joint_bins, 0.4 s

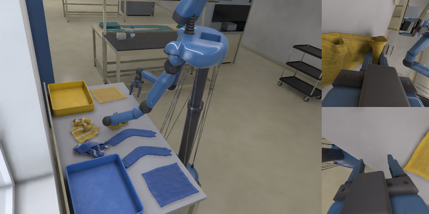R joints 8 3 102 26 -104 -85, 458 -175 926, 5 42 -90, 99 -12 0, 70. L joints 16 18 49 58 -104 -36, 454 132 870, -17 -90 -39, -15 -37 92, 21. Torso joints 782. Base. Camera -136 1656 2045, 15 -83 -54, -96 -24 11

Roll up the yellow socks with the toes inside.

128 128 128 128 128 128 189 131 134 113 130 130 122 55 128 128 128 128
